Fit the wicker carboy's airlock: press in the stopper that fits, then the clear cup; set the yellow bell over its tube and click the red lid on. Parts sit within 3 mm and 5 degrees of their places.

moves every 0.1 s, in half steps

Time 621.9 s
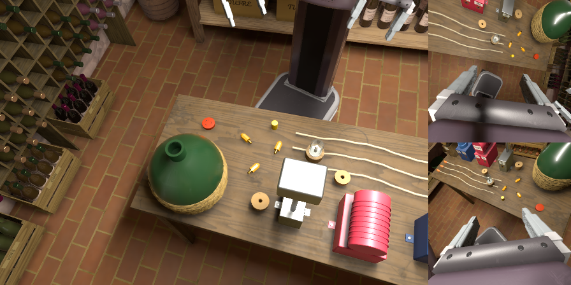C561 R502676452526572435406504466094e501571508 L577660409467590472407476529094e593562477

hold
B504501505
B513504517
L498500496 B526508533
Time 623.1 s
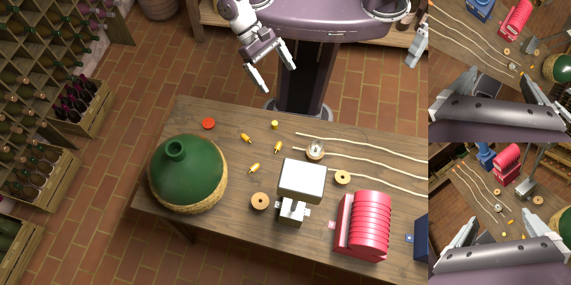C561 R521676389548572450425504434094e499571444 L607660377480590462403475493094e596562448

B510503513
hold
L498496510
hold
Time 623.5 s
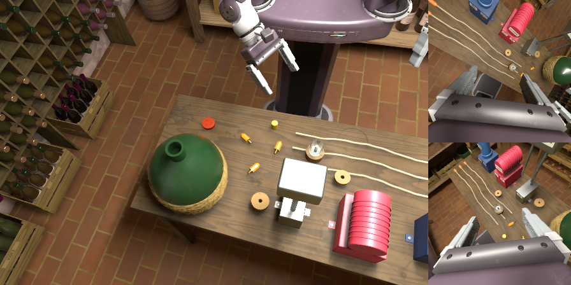C561 R522676389549572450426503433094e500571440 L608659378481590462403476492094e596562447

hold
hold
hold
hold
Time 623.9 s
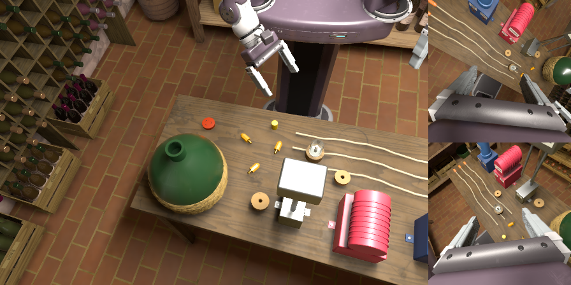C561 R522676388549572450426504433094e500571440 L608660377480590462403476492094e597562446

hold
R509508496501498502500 L516498497500502496500
R521522484504498505500 L535500486499504492500
R537536470506496508500 L559502475501510487500
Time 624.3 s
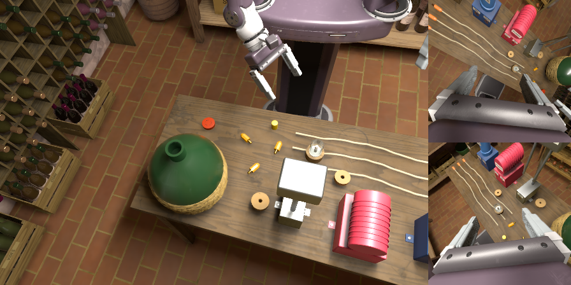C561 R525680386548574452427503432094e501572437 L613660375483591462402480494094e598562444

R548546461507494510500 L578500469500514480500
R556554455509492511500 L586500468498514477500
R560560453510492513500 L581500470497512475500
R562562452508492514500 L564500477500510480500
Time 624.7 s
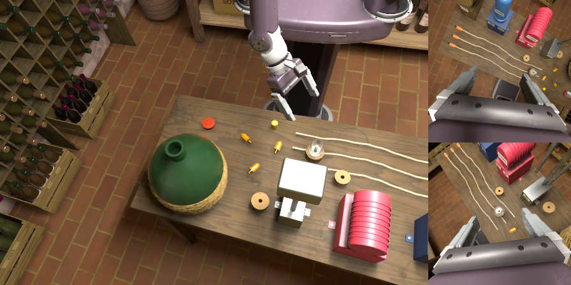C561 R538692375543581461431502428094e509580423 L631660368495593462400496505094e603562435

R561560450508494514494 L542498485499506487500
R561558450508494512500 L519498494
R559560451507494510497
R557562450507494510500
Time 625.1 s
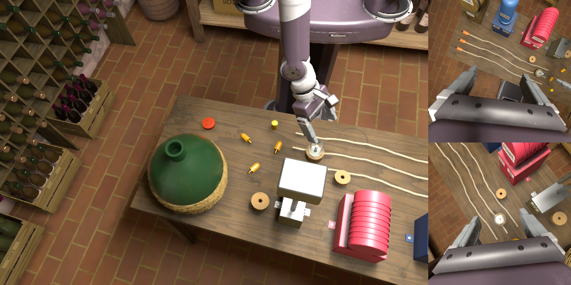C561 R552706363537587468434501425085e521592410 L635660366497592462400500506094e605563432

R554564449506494508496
R553568447505496506500 L499498503
R549570449505496506497
R546572451503496507500
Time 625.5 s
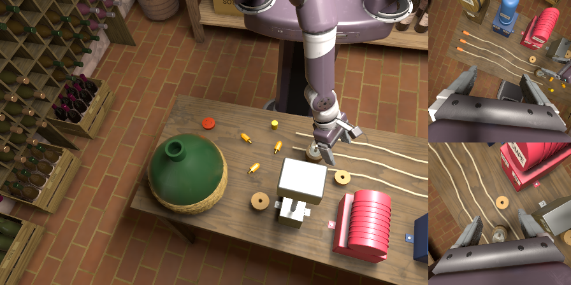C561 R563722352533591474437501422078e532607397 L635660366497592462400500506094e605563432

R540574453502496505500
R531572462502498504500
R522564470502498504500
R515550480502498504500
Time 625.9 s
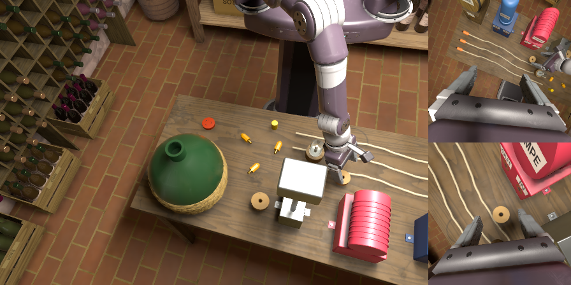C561 R570737344530593478439501421078e538624391 L635660366497592462400500506094e605563433

R508532488
R502518495
R501508497498500501500
hold
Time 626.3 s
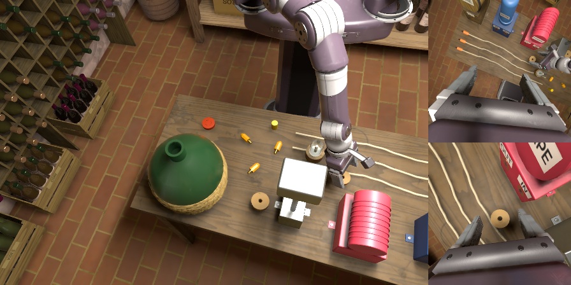C561 R571741343529593478439500421078e539631390 L635660366497592462400500506094e605563433

hold
hold
hold
hold
R495496504 L495496504
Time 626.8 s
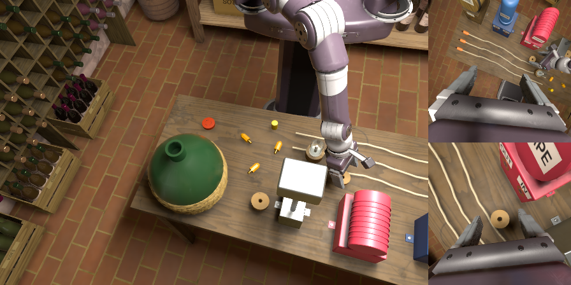C561 R571741343529593478439500421078e539631390 L635660366497593462400500506094e605563433

hold
hold
R499498503
hold
R499500503500500500491
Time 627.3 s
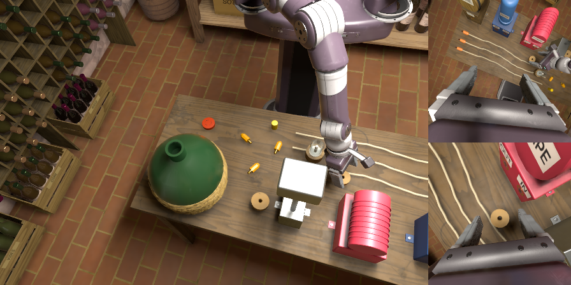C561 R571741343529593477439500421078e539630390 L634660367497592462400500506094e605563433

R498510505
R497520508500498500496
R499526507
R498532505
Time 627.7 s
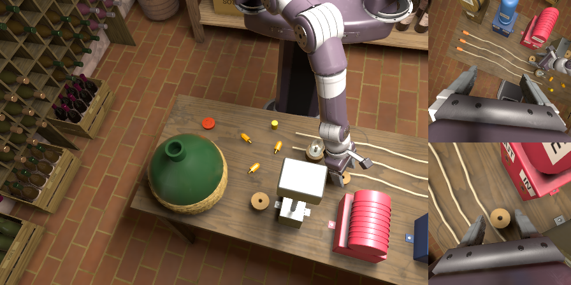C561 R571745344529593478440500420065e539634390 L634660367497592462400500506094e605562433

R497528503
R497520503
R499510503499500498500
hold
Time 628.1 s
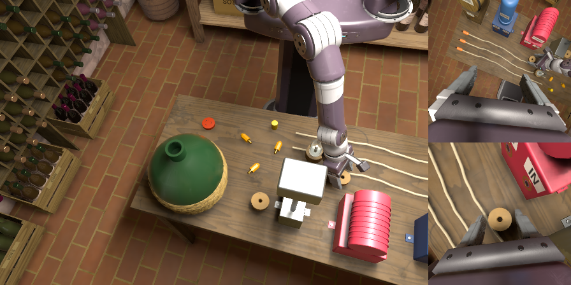C561 R571750344529593478440500420065e539639390 L634660367497592462400500506094e605563433

hold
R498496501500500500472
hold
R499498503
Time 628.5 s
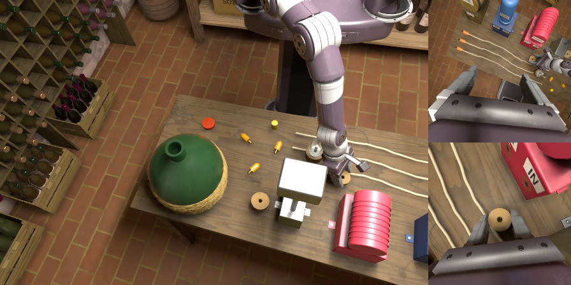C561 R570750344529593478440500420048e539639390 L634660367497592462400500506094e605563433

hold
hold
hold
R496482502
R495464502500502500500
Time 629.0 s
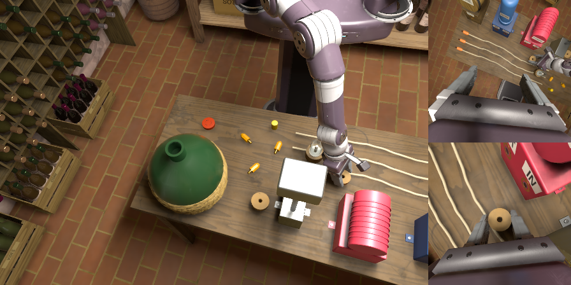C561 R570748344529593478440500420048e539637390 L634660366497593462400500506094e605563433

R485442505500504500500
R471426509500504500500
R456416514500506500500
R444414517500508500500
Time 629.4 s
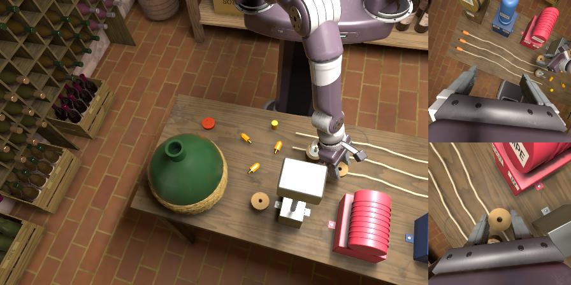C561 R563731345529593476436500423048e535622391 L634660367497593462400500506094e605563433

R436416518503508501500
R431420518503506501500
R426424516500508500500
R424428517500508500500
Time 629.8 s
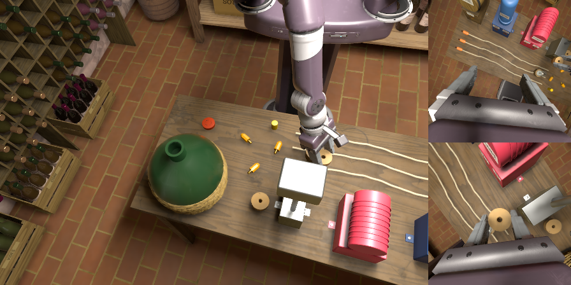C561 R548714348527593474432500427048e525603395 L634660367497593462400500506094e605563433

R422430518503508501500
R420432517503510501500
R415434516501510502500
R413436515500510500500
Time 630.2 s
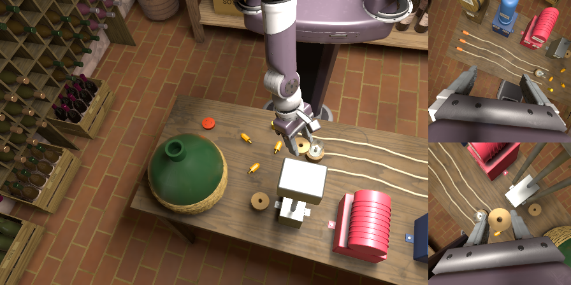C561 R530699351525593473427500432048e514589402 L634660366497593462400500506094e605563433

R412440514500510500500
R412444514503512501500
R407446513503512501500
R405450512501512502500
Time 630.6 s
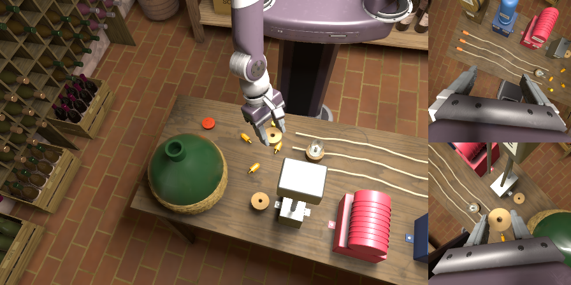C561 R510687353523593471421500439048e503580411 L634660367497593462400500506094e605563433

R405454512500514500500
R402456511500514500500
R399460510501514502500
R398464511501516502500
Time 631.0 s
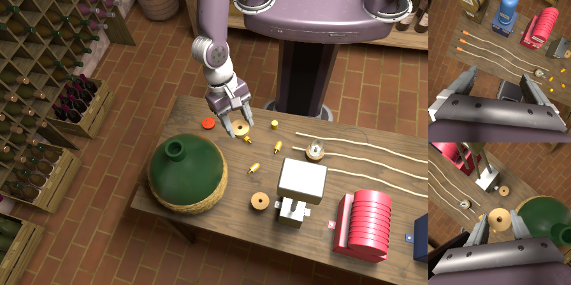C561 R489678356520593469415500447048e493576418 L634660367497592462400500506094e605563433

R397470509501518502500
R394476508501516502500
R392486509501516502500
R394494508500518500500
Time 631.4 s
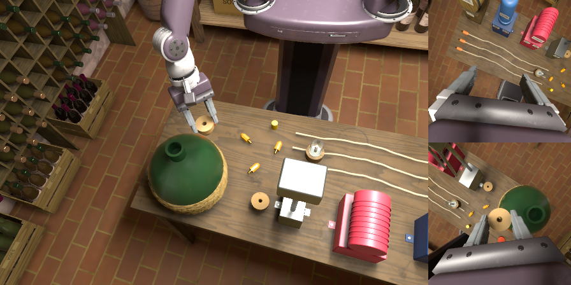C561 R466673357516593467409501459048e484576422 L634660367497592462400500506094e605563433

R402502507498516501500
R410508506499514503500
R432508505501510502500 L502498504
R455506503501506502500
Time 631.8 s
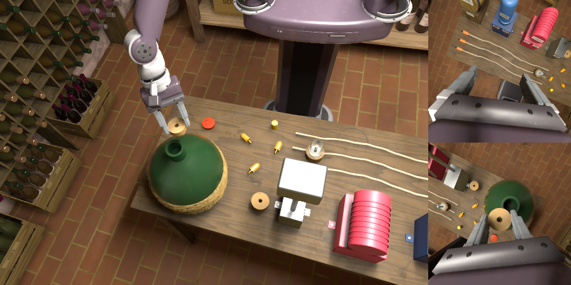C561 R449675358513593466406501467048e475580421 L634660367497592462400500506094e605563433

R474502501
R488500503500502500500
hold
R499498503
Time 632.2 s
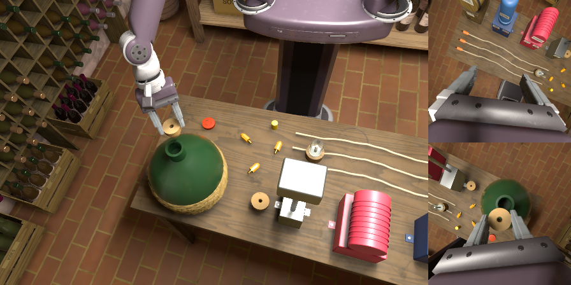C561 R446675358512593466405500468048e473582421 L634660367497592462400500506094e605563433

hold
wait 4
R503498503
hold
R503498503
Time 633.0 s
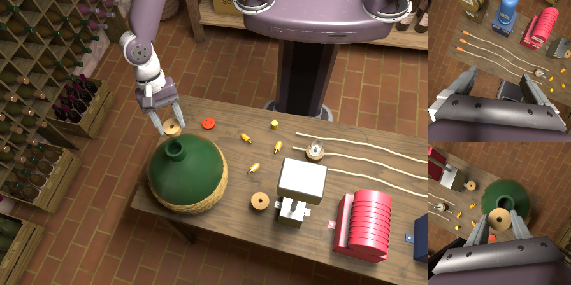C561 R446675358512593466405500468048e473582421 L634660367497592462400500506094e605563433

hold
hold
R499500487
R497502473
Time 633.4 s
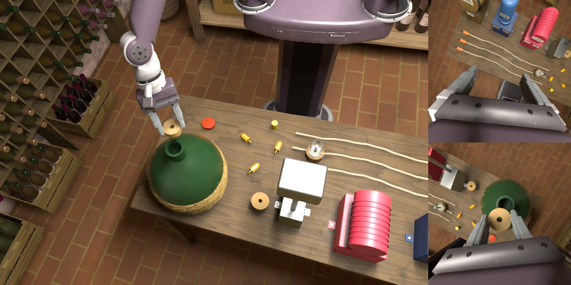C561 R446675357512593466405501468048e473582420 L634660367497592462400500506094e605563433

R496508467
R495512465
R496516477
R499520494
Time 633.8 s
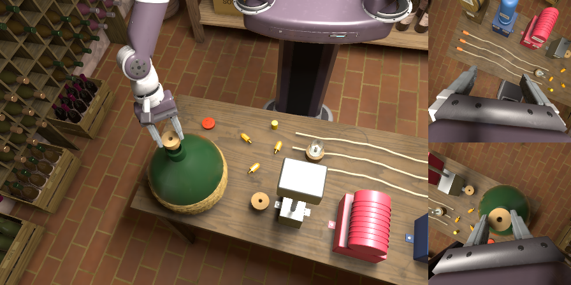C561 R445678349512593466405501468048e472587415 L634660367497593462400500506094e605563433

R501520502
R501518502
R501518502
R501520502
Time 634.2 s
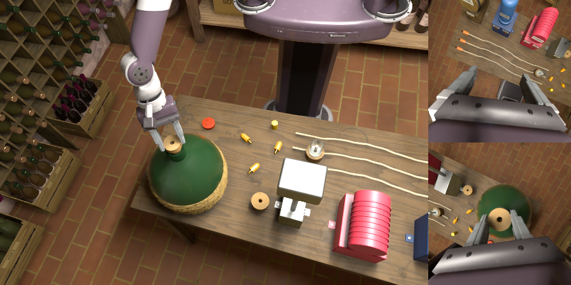C561 R445683349512593466405501468048e470589414 L634660367497592462400500506094e605562433

R501522502
R502520504
R502512504
hold
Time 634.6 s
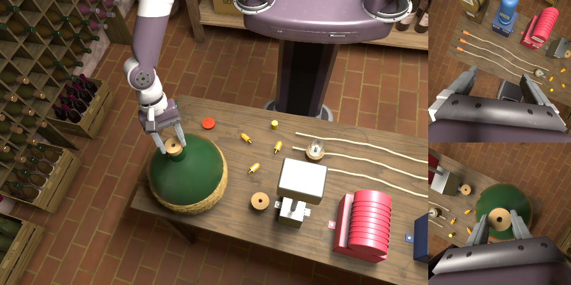C561 R445686349512593465405500468048e470591413 L634660367497592462400500506094e605562433

R503506503500500500500
hold
hold
R502514504502500499500
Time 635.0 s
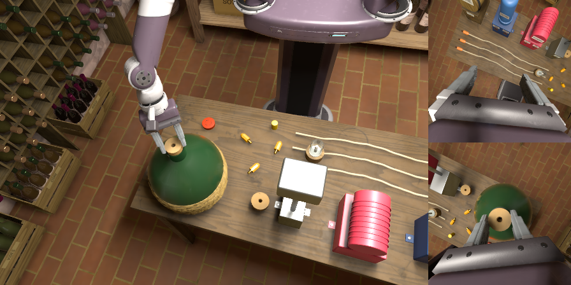C561 R445686349511593465405499468048e470591413 L634660367497592462400500506094e605563433

R502524504
R502530504
R503538503504500500500
L497498497502500499500
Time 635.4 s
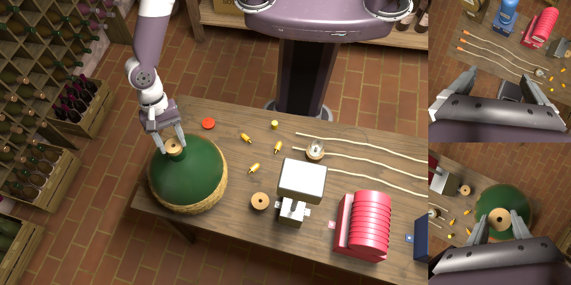C561 R445687349511593464405499468048e469592412 L635660368497592462400500506094e605562433

L494498496
hold
hold
R502528504
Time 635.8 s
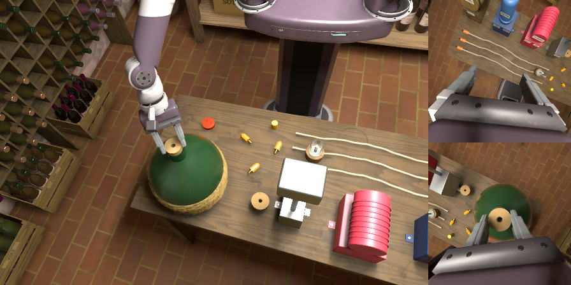C561 R445687349511593464405499468048e469592412 L635660368497593462400500506094e605562433

R502516504504500498500
R503506503
R503496503
R503494503
